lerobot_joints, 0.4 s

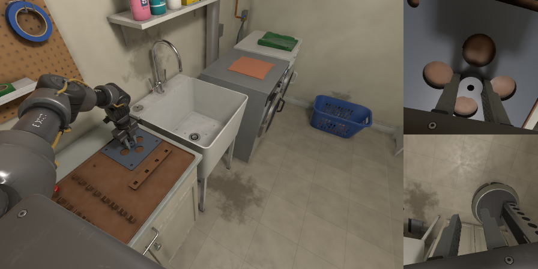R joints 138 64 -125 142 -81 19 53, 340 -391 1198, 0 0 -100, -94 -33 0, 30. L joints 79 49 -123 50 -52 19 3, 528 596 904, 0 0 -100, 99 -12 0, 32. Torso joints 893. Base. Head 25 46. Camera 124 34 1590, 63 29 -72, 42 -91 0
{"right_j1.pos": 137.8, "right_j2.pos": 64.4, "right_j3.pos": -125.1, "right_j4.pos": 141.6, "right_j5.pos": -80.7, "right_j6.pos": 19.1, "right_j7.pos": 53.3, "right_grip.pos": 27, "left_j1.pos": 78.8, "left_j2.pos": 48.8, "left_j3.pos": -122.7, "left_j4.pos": 49.6, "left_j5.pos": -52.2, "left_j6.pos": 19.1, "left_j7.pos": 2.9, "left_grip.pos": 29, "t1.pos": 892.9, "forward.pos": 0.0, "left.pos": 0.0, "turn_left.pos": 0.0, "pan.pos": 24.6, "tilt.pos": 45.9}

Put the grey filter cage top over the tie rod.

{"right_j1.pos": 138.0, "right_j2.pos": 64.6, "right_j3.pos": -125.2, "right_j4.pos": 141.8, "right_j5.pos": -80.8, "right_j6.pos": 19.1, "right_j7.pos": 53.3, "right_grip.pos": 27, "left_j1.pos": 85.6, "left_j2.pos": 52.5, "left_j3.pos": -122.1, "left_j4.pos": 56.7, "left_j5.pos": -57.8, "left_j6.pos": 16.3, "left_j7.pos": 3.1, "left_grip.pos": 16, "t1.pos": 893.1, "forward.pos": 0.2, "left.pos": 0.0, "turn_left.pos": 0.0, "pan.pos": 24.6, "tilt.pos": 46.0}
